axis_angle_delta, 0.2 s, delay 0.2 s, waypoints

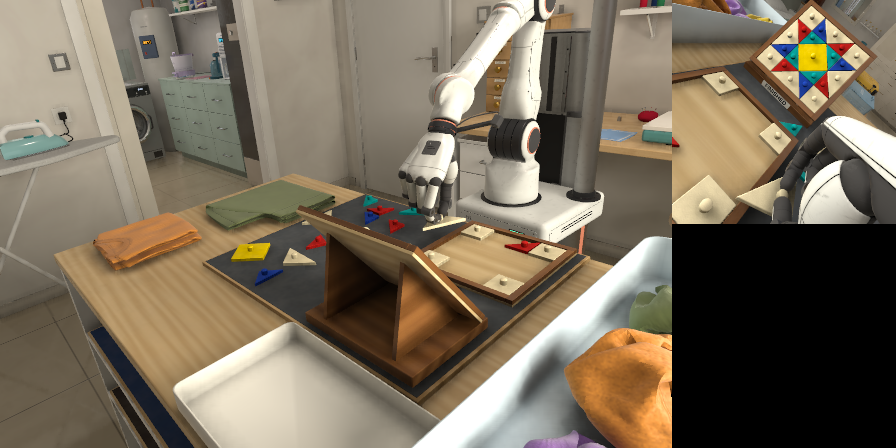R 487 95 57, -1 0 -100, 96 30 -1, 1, tips 24 50 154, 26 81 156, 9 63 95, -14 59 84, -31 58 76. Base. Camera 1250 775 510, -53 -75 -40, -79 61 -10

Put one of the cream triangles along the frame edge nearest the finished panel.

position: 1.4 2.4 0.0; rotation: -0.01 -0.01 -1.00 12.5; gripper: 0.0; thumb: 0.0 0.2 -0.1; index: 0.0 -0.3 -0.1; middle: 0.0 -0.1 0.0; ring: 0.0 0.0 0.0; little: 0.1 -0.1 0.1
base: 0.0 -0.1 0.0
